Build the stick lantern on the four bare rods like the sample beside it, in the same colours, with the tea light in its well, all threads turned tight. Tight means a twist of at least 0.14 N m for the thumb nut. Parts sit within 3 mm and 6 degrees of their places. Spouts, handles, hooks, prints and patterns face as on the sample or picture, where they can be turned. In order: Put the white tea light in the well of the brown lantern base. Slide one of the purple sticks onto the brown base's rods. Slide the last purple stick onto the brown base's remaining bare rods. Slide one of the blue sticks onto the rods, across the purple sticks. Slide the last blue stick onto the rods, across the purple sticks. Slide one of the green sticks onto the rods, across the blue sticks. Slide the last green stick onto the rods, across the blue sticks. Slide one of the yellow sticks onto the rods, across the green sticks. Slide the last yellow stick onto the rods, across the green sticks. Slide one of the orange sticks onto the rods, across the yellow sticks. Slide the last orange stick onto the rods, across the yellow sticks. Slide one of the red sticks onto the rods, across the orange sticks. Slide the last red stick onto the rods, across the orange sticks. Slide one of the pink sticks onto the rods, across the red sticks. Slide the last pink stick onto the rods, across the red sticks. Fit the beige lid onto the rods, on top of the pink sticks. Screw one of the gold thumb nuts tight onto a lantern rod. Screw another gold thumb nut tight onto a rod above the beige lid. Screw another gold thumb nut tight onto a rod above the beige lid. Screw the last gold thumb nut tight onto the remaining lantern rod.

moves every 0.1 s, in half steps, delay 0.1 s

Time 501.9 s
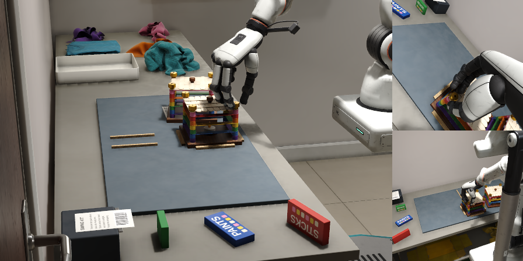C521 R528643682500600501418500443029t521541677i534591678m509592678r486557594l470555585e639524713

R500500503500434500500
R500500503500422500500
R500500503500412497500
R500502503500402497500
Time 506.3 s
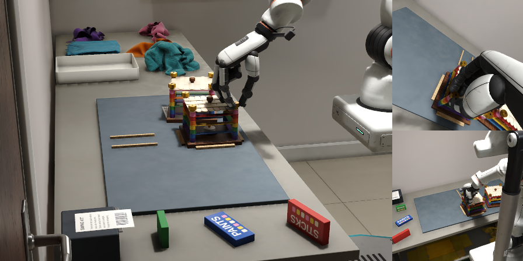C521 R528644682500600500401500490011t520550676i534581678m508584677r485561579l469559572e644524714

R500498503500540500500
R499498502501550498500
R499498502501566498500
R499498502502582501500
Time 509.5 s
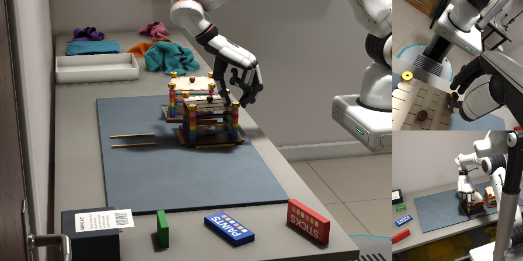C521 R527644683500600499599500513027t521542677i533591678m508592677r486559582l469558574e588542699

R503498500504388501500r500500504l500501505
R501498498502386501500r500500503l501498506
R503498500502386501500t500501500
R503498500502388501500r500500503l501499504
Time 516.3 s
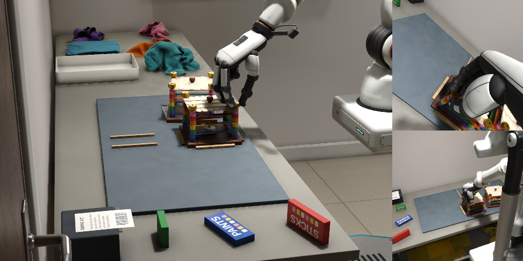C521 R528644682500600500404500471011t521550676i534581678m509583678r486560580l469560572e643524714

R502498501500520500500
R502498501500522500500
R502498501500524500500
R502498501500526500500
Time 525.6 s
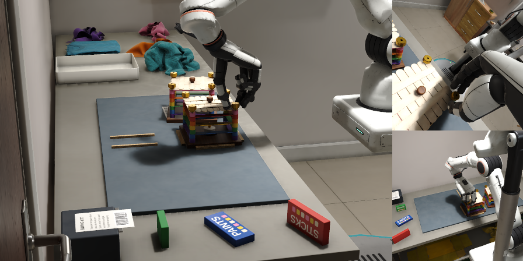C521 R526645682500600500584500554028t521542677i533591678m509591678r486557592l470556584e591542694

R504498501500490500500r500500501
R503498500500490500500
R502498501500488500500
R502498501500478500500
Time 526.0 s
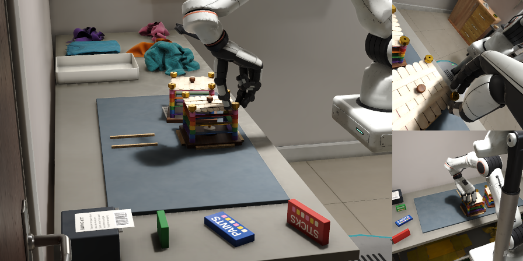C521 R527645682501600500580499560028t521542677i533591678m509591678r486557594l469555585e592541694

R502496501499444502500
R503492500499410502500
R503492500500392503500
R503496500502390501500
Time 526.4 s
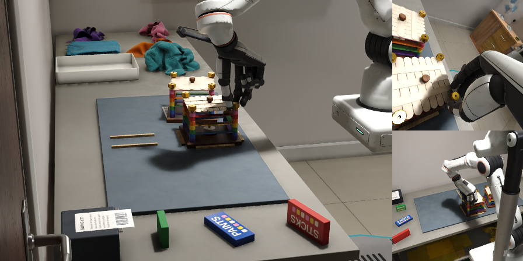C521 R527644682500600499551500586028t521542677i533592678m509591678r486557594l469555585e599537693

R503496500502388501500
R502496501502390501500
R503496502500392503500
R503498502499394502500
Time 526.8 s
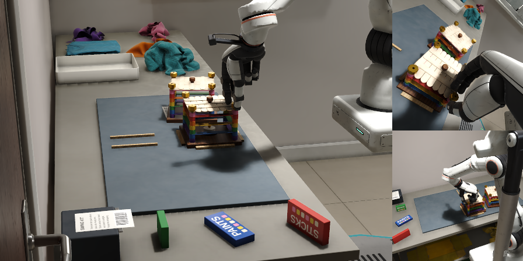C521 R527644681501600500470500595028t521542677i533591678m509591678r486557594l469555585e617528699

R506498502499398502500
R506496502499402502500
R503496502498416503500
R502496504498430503500
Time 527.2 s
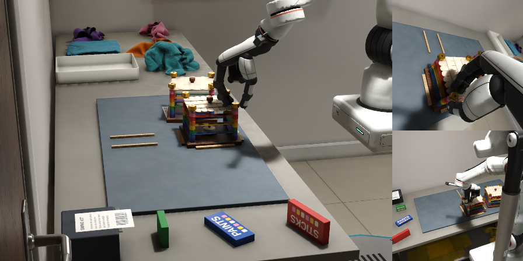C521 R527644681501600501412501547028t521542677i533591678m509591678r486557594l469555585e635524710

R503498502499442502500
R500498503499452502500
R500498503497462500500
R500498503497470500500
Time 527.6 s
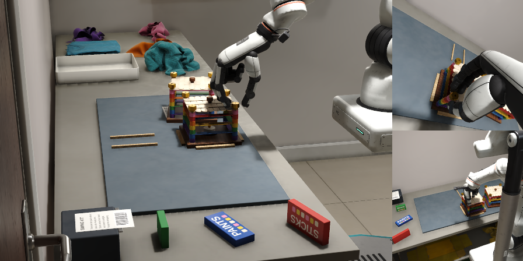C521 R528644681500600501400500503028t521542677i533591678m509591678r486557594l469555585e643523714

R499496504497476500500
R498498503499478502500
R499498502499480502500
R502500501497480500500
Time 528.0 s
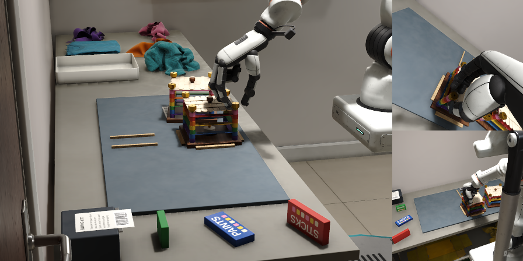C521 R527644681500600501401500483028t521542677i533591678m509591678r486557594l469555585e644524714

R500498503498480499500
R500498503500478500500
R500498500500478500500
R502500501500476500500
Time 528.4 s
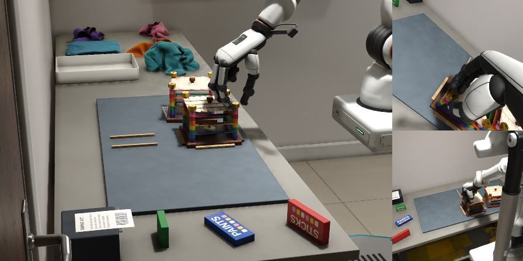C521 R527643682500600501405500468028t521542677i533591678m509591678r486557594l469555585e643523714

R502500501500472500500
R502500501498466499500
R499498502498460499500
R499498502499454502500
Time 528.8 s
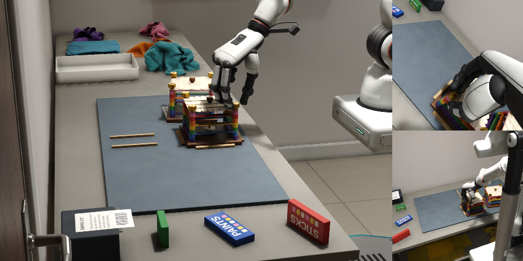C521 R528644682500600501414501449028t521542677i533591678m509591678r486557594l469555585e640524713

R502500501499444502500
R502502501498434499500
R500504503500424497500
R499506504500412497500
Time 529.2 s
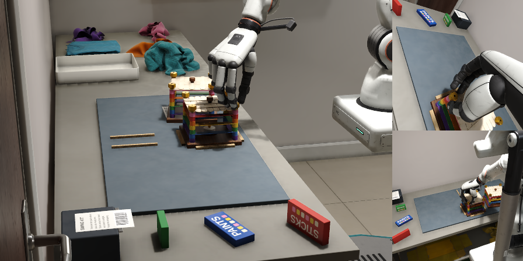C521 R528644682499600500442500419028t521542677i533591678m509591678r486557594l469555585e631524713

R499504504500432497500
R500502503500468497500
hold
R503500502
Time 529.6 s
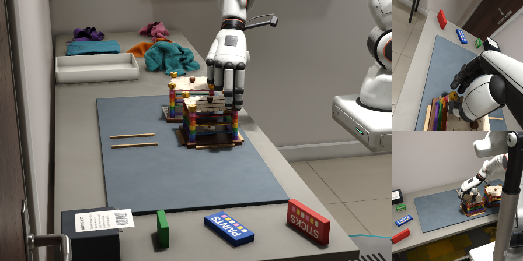C521 R527644682499600500484500401028t521542677i533591678m509591678r486557594l469555585e617527714

Rt501501500m500499500
R504500501500506500500t501505500i500495500m500495500
R507500500500512500500m500495500
R509498501500518500500t500505500i500495500m500495500
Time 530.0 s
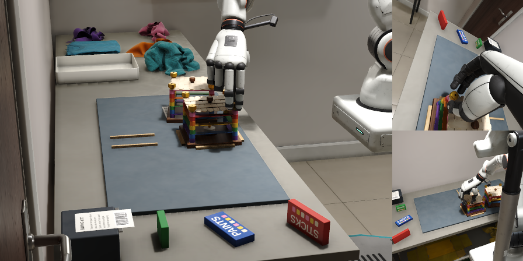C521 R527645682500600500483500402026t521543677i533590678m509590678r486557594l469555585e617527714

R506498502500518500500t500505500i500495500m500494500
R503498500500518500500i500495500m500499500
R502500501500518500500t500501500i500495500
R502498501499518502500t500499500i500494500m500500499
